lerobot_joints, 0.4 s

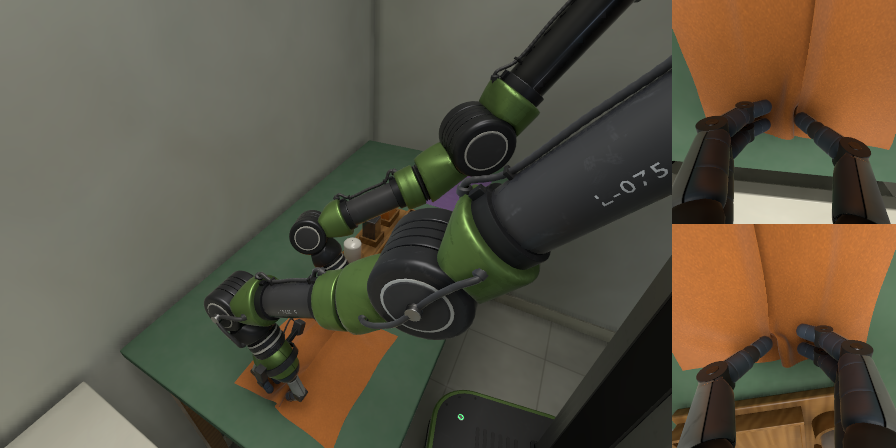R joints -24 28 38 21 -96 33, 493 -3 798, 7 -1 -100, 97 -22 7, 26, tips 0 -22 145, 12 22 147, -12 22 147. L joints -4 29 36 -5 -101 -8, 539 195 798, 7 -1 -100, -97 23 -7, 25, tips 0 20 145, 12 -22 147, -12 -22 147. Torso joints 771. Base. Camera 285 469 1467, 31 -73 -61, -93 -35 -5
{"right_j1.pos": -23.8, "right_j2.pos": 28.2, "right_j3.pos": 37.9, "right_j4.pos": 20.8, "right_j5.pos": -95.8, "right_j6.pos": 33.3, "right_grip.pos": 21, "right_thumb_x.pos": 0.0, "right_thumb_y.pos": -21.5, "right_thumb_z.pos": 145.1, "right_index_x.pos": 11.5, "right_index_y.pos": 21.9, "right_index_z.pos": 146.6, "right_middle_x.pos": -11.5, "right_middle_y.pos": 21.9, "right_middle_z.pos": 146.6, "left_j1.pos": -4.4, "left_j2.pos": 29.4, "left_j3.pos": 35.7, "left_j4.pos": -5.5, "left_j5.pos": -100.6, "left_j6.pos": -8.0, "left_grip.pos": 20, "left_thumb_x.pos": 0.0, "left_thumb_y.pos": 20.3, "left_thumb_z.pos": 144.7, "left_index_x.pos": 11.5, "left_index_y.pos": -21.7, "left_index_z.pos": 146.9, "left_middle_x.pos": -11.5, "left_middle_y.pos": -22.0, "left_middle_z.pos": 146.8, "t1.pos": 771.1, "forward.pos": 0.0, "left.pos": 0.0, "turn_left.pos": 0.0}

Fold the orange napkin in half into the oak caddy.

{"right_j1.pos": -23.9, "right_j2.pos": 28.5, "right_j3.pos": 36.9, "right_j4.pos": 20.9, "right_j5.pos": -95.3, "right_j6.pos": 33.2, "right_grip.pos": 11, "right_thumb_x.pos": 0.0, "right_thumb_y.pos": -14.4, "right_thumb_z.pos": 145.3, "right_index_x.pos": 11.5, "right_index_y.pos": 14.0, "right_index_z.pos": 146.6, "right_middle_x.pos": -11.5, "right_middle_y.pos": 13.9, "right_middle_z.pos": 146.6, "left_j1.pos": -4.3, "left_j2.pos": 29.4, "left_j3.pos": 35.5, "left_j4.pos": -5.2, "left_j5.pos": -100.6, "left_j6.pos": -7.7, "left_grip.pos": 9, "left_thumb_x.pos": 0.0, "left_thumb_y.pos": 14.2, "left_thumb_z.pos": 145.6, "left_index_x.pos": 11.5, "left_index_y.pos": -12.2, "left_index_z.pos": 147.0, "left_middle_x.pos": -11.5, "left_middle_y.pos": -12.4, "left_middle_z.pos": 146.9, "t1.pos": 771.0, "forward.pos": 0.0, "left.pos": -0.1, "turn_left.pos": 0.0}
